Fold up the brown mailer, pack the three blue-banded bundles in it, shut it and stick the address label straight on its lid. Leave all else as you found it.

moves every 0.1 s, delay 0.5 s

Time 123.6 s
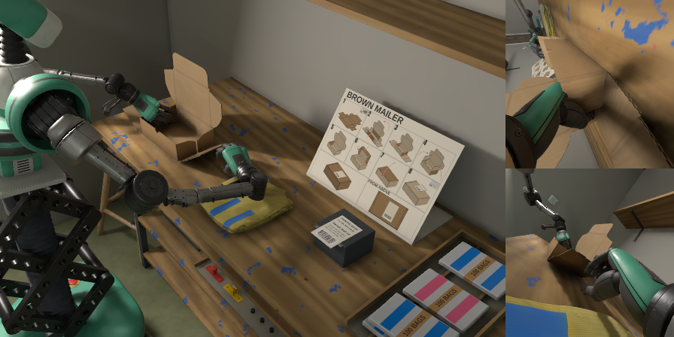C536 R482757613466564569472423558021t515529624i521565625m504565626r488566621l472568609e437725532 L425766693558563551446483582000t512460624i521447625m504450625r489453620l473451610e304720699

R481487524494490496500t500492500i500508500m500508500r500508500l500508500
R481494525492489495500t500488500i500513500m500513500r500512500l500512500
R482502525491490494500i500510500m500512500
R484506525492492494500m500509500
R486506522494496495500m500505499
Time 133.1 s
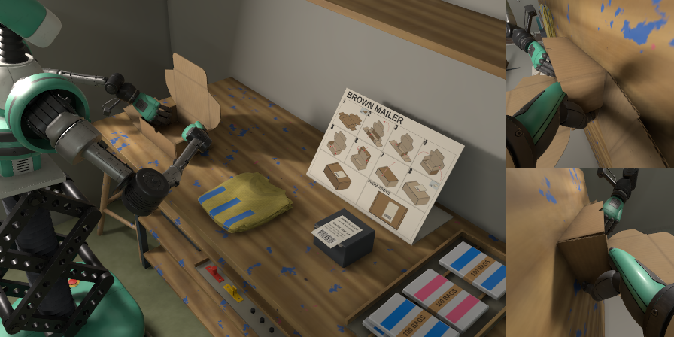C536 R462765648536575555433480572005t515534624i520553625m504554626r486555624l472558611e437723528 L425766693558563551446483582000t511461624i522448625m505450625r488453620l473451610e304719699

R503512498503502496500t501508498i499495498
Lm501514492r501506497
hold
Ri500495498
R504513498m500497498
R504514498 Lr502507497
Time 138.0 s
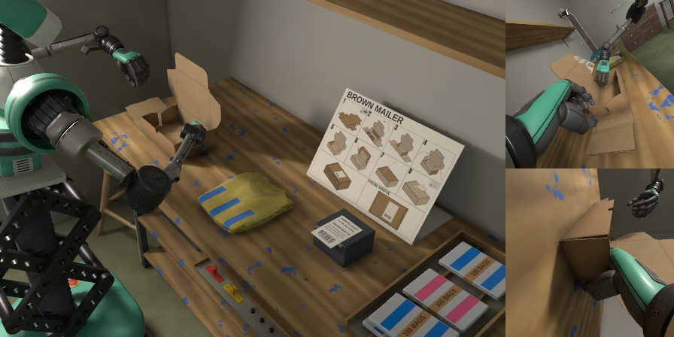C536 R463766648545576548433493574004t516534624i521553626m505553625r487553623l472554610e439721529 L400735707535588469432547557022t515472624i521435625m504435625r488434621l473432610e296712702

L493547513495500494500t500497500i500505500m500505500r500504500l500506500
L500540501496500495500t500496500i500506500m500505500r500504500l500506500
L507527493497500497500t500502500i500497500m500495500r500497500l500496500
L512513486498500498500t500507501i500490500m500489500r500491500l501492499
L514500483498500498500l500491500
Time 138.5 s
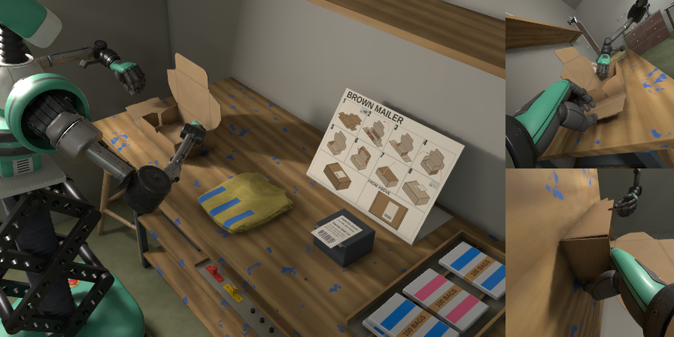C536 R463766648545576548433493574004t516534624i521553626m505553625r487553623l472554610e439721529 L394752721544582463436557551009t515466624i521442626m504442626r488440621l472440610e298717699

L511487485495500494500t500508501m500492500l500493500
L507477490492500490500t500507500l500495500
L506473492492501491500t500503500e497501499
L509473489495503494500t501500500m500501500l500498500
L513475486498505498500t500499500m500501500
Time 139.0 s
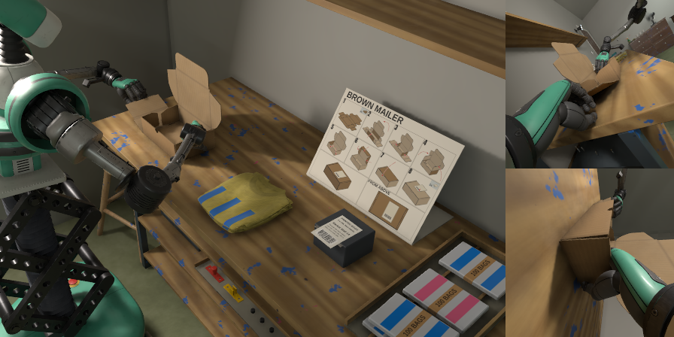C536 R463766648545576548433493574004t516534624i521553626m505553625r487553623l472554610e439721529 L395766719550576458441565548011t515465624i521439626m504439625r488437621l473439609e305725695

Rt499520493m500495498l499499499 L515476485500506500500t500501500i500497500m500498500r500498500l500497500
L517480483502508502500t500505500i500494500m500493500r500494500l500494500
L519485481504509504500t500502500i500498500m500496501r500498500l500498500
L520492479506510505500t500506500i500494500m500492501r500495500l500495500
L521499479507510506500t500509500i500491500m500488500r500491500l500491500
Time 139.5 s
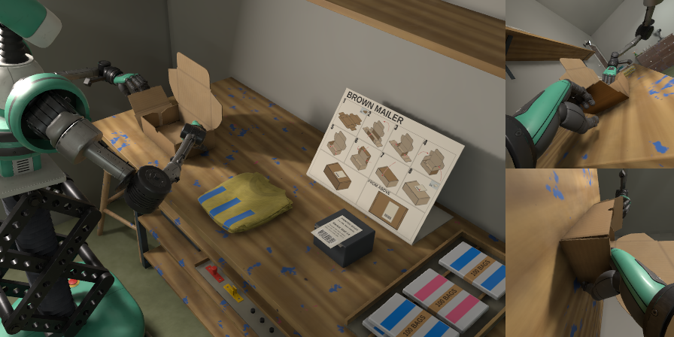C536 R463766648545575548433493574004t516534624i521553626m505553625r487553623l472554610e439721529 L400754713557565450451576542022t515472625i521435626m504435625r488434621l473433609e304727694

Rl501500500 L520504480507508507500m500487499
L519506482507506506500m500490499e516495503
L517505484505503504500
L516502485503501502500m500498500
L515502485m500501500
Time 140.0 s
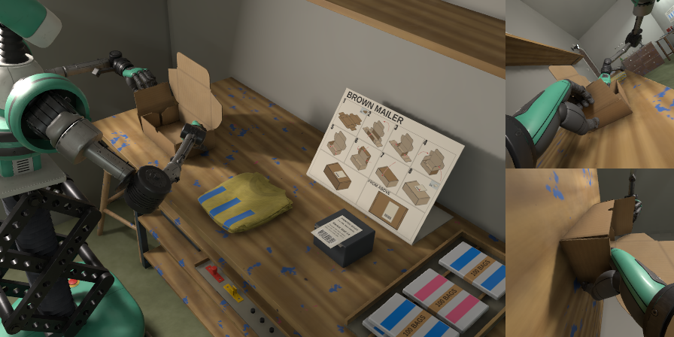C536 R463766648545576548433492574004t515534624i521553626m504553626r487553623l471554609e439721529 L408747703546571447454571553033t515477625i521429626m504428626r488429622l473427609e310725696

L513503486501500501500m500502501
L508504491m500501501
Lm500501501
Li499496500
L502502499i499495500
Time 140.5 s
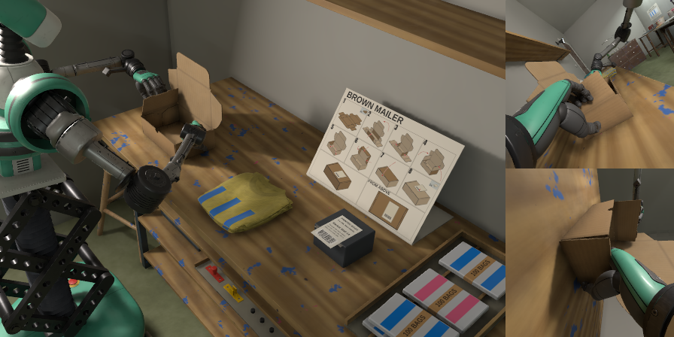C536 R463766648545576548433493574004t515534624i521553626m504553626r487553623l472555610e439721529 L416749695537578450453562562049t515484625i521422626m504418624r488421622l473420609e317724697

Lm500500501
L504505497i500496500
L508509494502500502500m499500501
L510513493506500504500i500499500
L509513494511500507500i500502500
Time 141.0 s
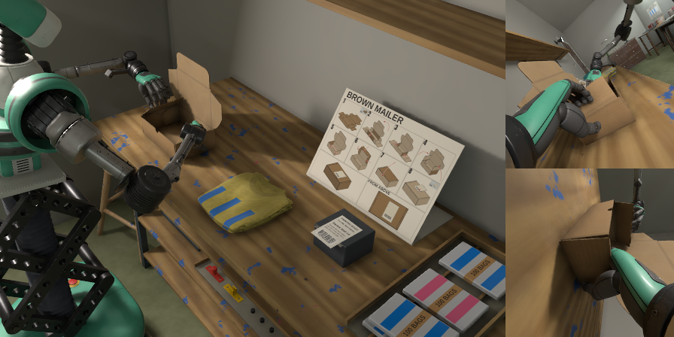C536 R463766648545576548433493574004t515534624i521553626m504553626r487553623l472555610e439721529 L418750692536579450452562563047t515484625i521424625m504421625r488421622l473420609e319725696

L508512495515498507500
L508511496518496505500
L507511497519495502500m500501500
L507510498519496500500
L507509500519497500500i500501500e494492506
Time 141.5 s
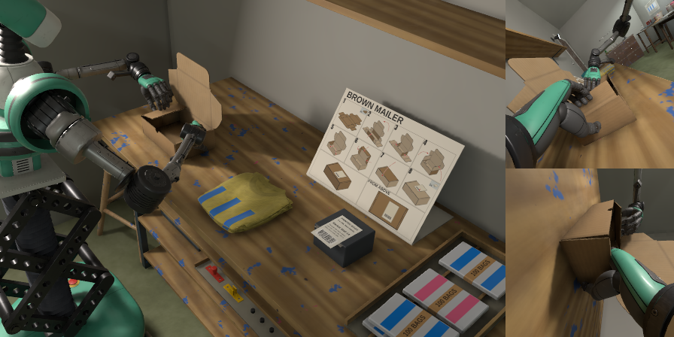C536 R463766648545576548433493574004t515534624i521553626m504553626r487553623l472555610e439721529 L421753690534582454451557566048t515484625i521420625m504422625r488421622l473420609e320725696

L508509501519497499500i501502500m501501500
L507509502519498498500t500497499i500501500m501502499r500505500l500505500
L506510502519500498500t501492499i500504500m500503499r500506500
L506510504519501498500
Rt499521492m500494497l500501500 L506511505519501498500t500494500i500505500m500502500l500502500
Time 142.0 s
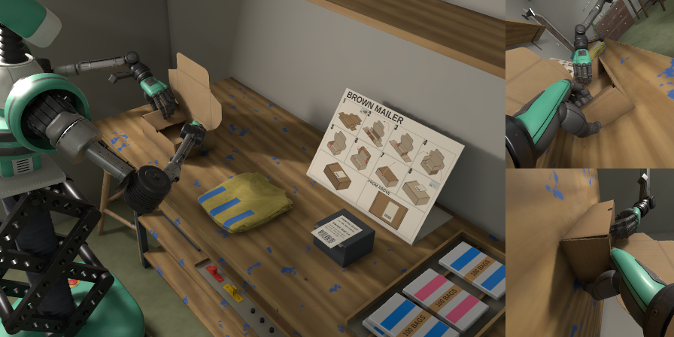C536 R463766648545576548433493574004t515534624i521553626m504553626r487553623l472555610e439721529 L424758689531594483444532576048t515484625i521421625m503421626r488421622l473420609e318722698

L505509504515501498500t500496500i500505500m500502500r500502500l500502500
L503506503509501499500t500497500i500505500m500502500r500503500l500503500
Rl501498499 L501504502504501500500t500497499i500505499m500503500r500503500l500503500
L500503502t500497499i500505499m500503500r500503500l500503500
L500503501501501500500t500497499i500505499m500503500l500503500
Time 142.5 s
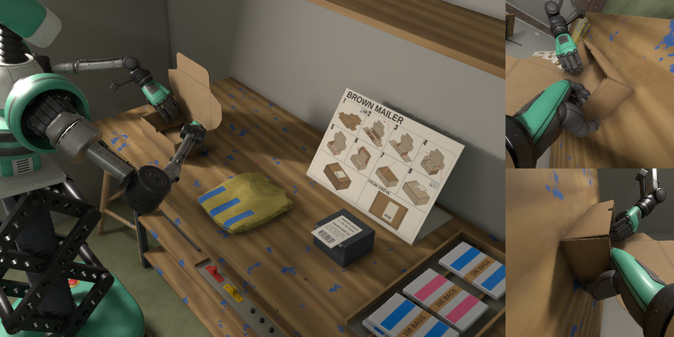C536 R463766648545576548433493574004t515534624i521553626m504553626r487553623l472555610e439721529 L427762691534593515443508582039t516477624i521422625m504424625r488427622l472424609e317720700

L499503501501501500500t500497500i500505500r500502500
L499503501502501500500t500496500i500506500m500502500
L500503502t500495500i500506500m500502500r500502500l500501500
L500503502500500500500t500494499i500507499m500503500r500502500l500502500
L499502503497500499500t500493498i500508498m500504499r500503500l500503500
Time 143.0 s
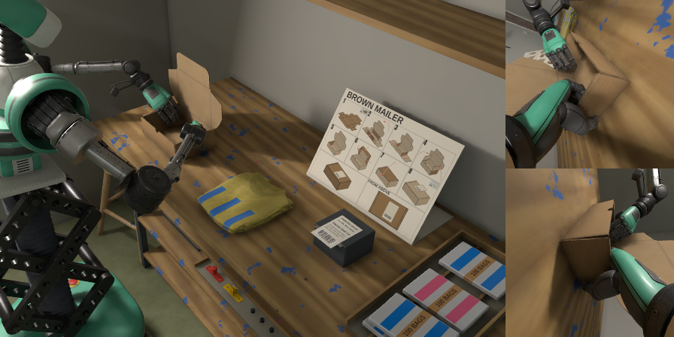C536 R463766648545576548433493574004t515534624i521553626m504553626r487553623l473555609e439721529 L427764692535590525445499583030t516472623i521426625m504428625r488431622l472429609e317720700

L498502504493500496500t500491497i500509498m500504499l500503500
Rl499500500 L498503504489499492500t501491497i500510498m500504499
L498503504487498489500t501491497i500511498m500505499
L498502504487498488500t502490498i499512498r500503499
L499502504489499491500t502490497m500506498
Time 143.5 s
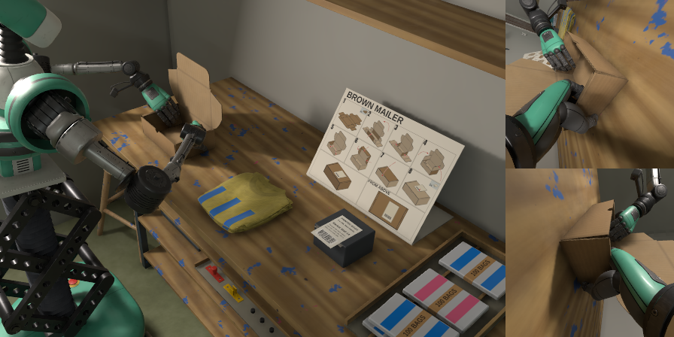C536 R463766648545576548433493574004t515534624i521553626m504553626r487553623l473555609e439721529 L427765693536589526446498584023t516468623i521429625m504431625r488434621l472431609e316720700

L500501503494499495500t503488497i499512497m501507498l500501500
Rl501499500 Lt504487496i500513496m501508497r500505498
hold
Lt504485495i499514496m500509497r500506498l500501500
L500501502
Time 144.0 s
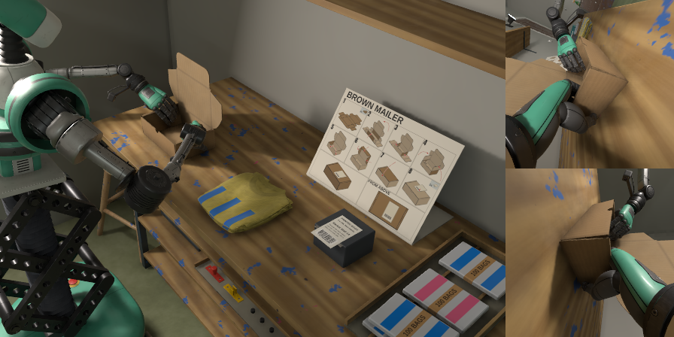C536 R463766648545576548433493574004t515534624i521553626m504553626r487554623l472555609e439721529 L426765693550586510446521581020t514466622i521430625m504431625r488433622l472434609e311723698

Lt505483494l500503499
hold
Lt505482493i500513496m500508497
Lt505481492i500513496m500508497r501505499
Lt505479492i500514496m500509497
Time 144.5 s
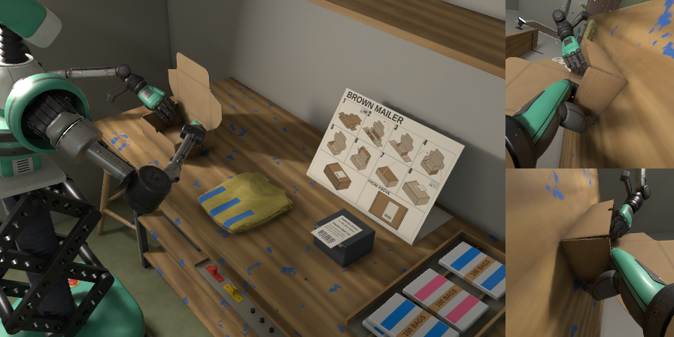C536 R463766648545576548433493574004t515534624i521553626m504553626r487554623l472555609e439721529 L426765693552585508446525580017t514465622i521432625m504433625r487434622l472434610e310724697

hold
Lt506478491i499513496r500505498
Lt506476490i499514496m500508497r500505498
Lt506475489m501509497l500503500
Lt506474488i499513496
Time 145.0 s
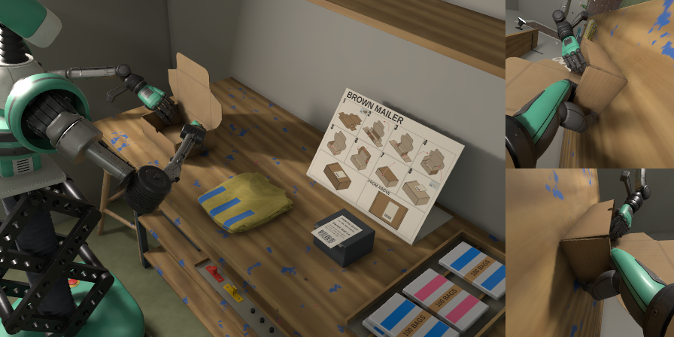C536 R463766648545576548433493574004t515534624i521553626m504553626r487554623l472555609e439721529 L426765694552585508446525581013t515463622i521435624m504435625r488435621l472435609e309724697

Lt506474487i499511496m500507497r500504499l500504500
Lt506473487i499512496m500508498l500505499
L503501498501500502500t503486494i500506498m500504499r500502500l500502500
L504500497505500506500t500500499i501500500m501500500r500499500l500499500
L504500496509501509500t500501500i500499500m500498500l500498500
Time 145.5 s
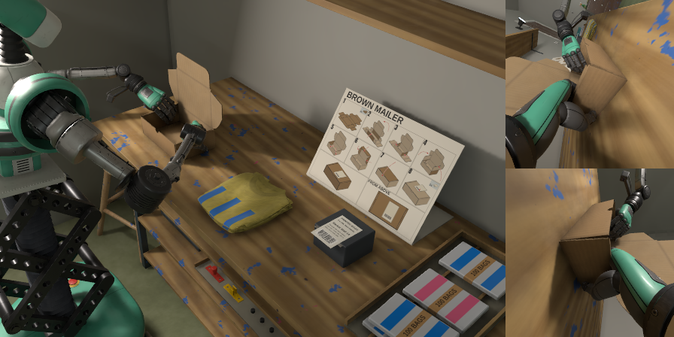C536 R463766648545576548433493574004t515534624i521553626m504553626r487553623l472555609e439721529 L426765694552585508446525580004t515460622i521441624m504440624r488438620l472435609e309724697

L504500495511501510500t500501500i500498500m500497500r500497500l500497500
L504500495511501510500t501500500i500497500m500497500r500497500l500497500
Rr500498499l499499500 L504500495511501510500t501500500i500497500m500497500r500496500l500497500e517490506
L504500497509501508500t501504501i500501501m500503501r500503501l500506500
Lt500504501i500501501m500503501r500503501l500505500
Lt500503501l500506500
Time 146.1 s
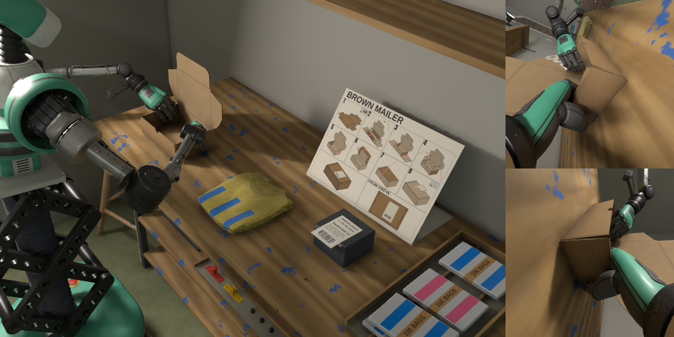C536 R463766648545576548433493574004t515534624i521553626m504553626r487553623l472555609e439721529 L426765694546588514445516582008t515463622i521441624m505440624r488438620l472435609e311722698

Rl501498499 Li500503500m500504500r500505500l500506500
L501500501i500504500m500504500
L501500501500500499500m500505500r500505500l500506500
L500500501i500504500m500505500r500505500l500506500
L500500501499500499500i500504500m500505500r500505500
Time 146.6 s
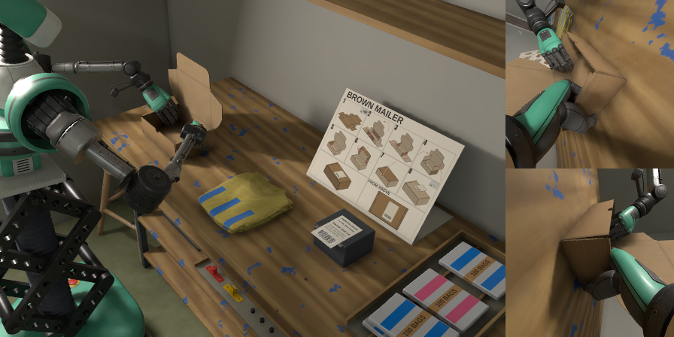C536 R463766648545576548433493574004t515534624i521553626m504553626r487554623l471555610e439721529 L427765693534590527446495584015t515469624i521439625m504439625r488437621l472437609e317718700

L500500502498500498500i500504500m500504500r500505500
L499501503496500497500t500494499i500502499m500501499r500505500
L498501504493500495500t502481494i499508496m500504497r500503500
L498501504490499492500t504468486i498515492m500508495r501504498
L498501504487498490500t505461479i498521489m501512493r501508496
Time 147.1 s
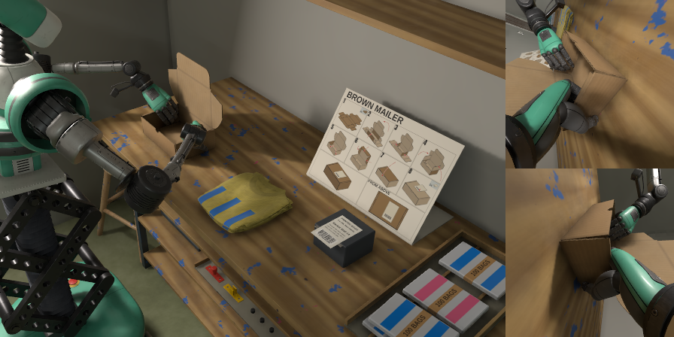C536 R463766648545576548433493574004t515534624i521553626m504553626r487554623l472554609e439721529 L427765693535590527446496584011t515471624i521444625m504445625r488444622l472445610e317719700

L498501504486498488500t505463480l501504499
R501507500 L499501504489498490500t506463480i500521490m501514493l502506498
Lr502511495
L501500503497498498500i498520490l503509497
Lt506462480
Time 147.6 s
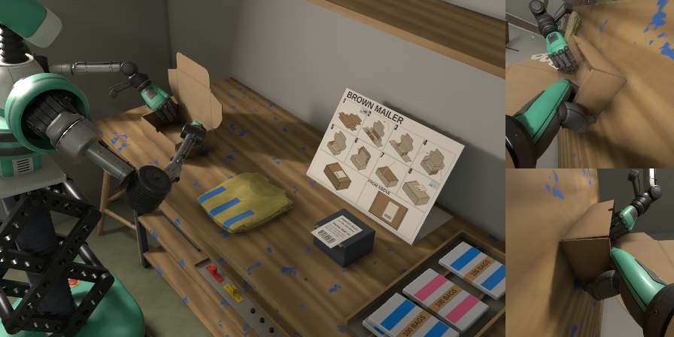C536 R463766648545576548433493574004t515534624i521553626m504553626r487554623l472555609e439721529 L427765693541589519446507584004t515465623i520446624m504447625r487447622l472447610e314720700

hold
hold
L500502503503496494500t505468485i498515493m496511494r502510496l502508497
L499503502508494490500t504475490i498511495m496510495r502509496
L498504502511493488500t503482494i497507497m497508496r502509496l502507498
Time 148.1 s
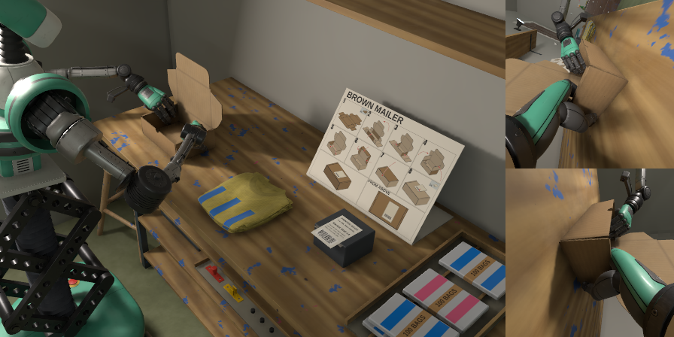C536 R463766648544576548433492574004t515534624i521553626m504553626r487554623l472555609e439721529 L426765693551586508447524581003t515466623i522448624m509447625r486446623l472443611e310723698

L498505502511493488500t503486496i497505498m499506497
L498508503507495491500t503488497i499504498m499505497l504507497
L499511503t503490498i500503499
L499512504t502491498i499502499m500504498r502509496
Lt501490498i499504499r502507497l501505498
Lt501491498l501504499
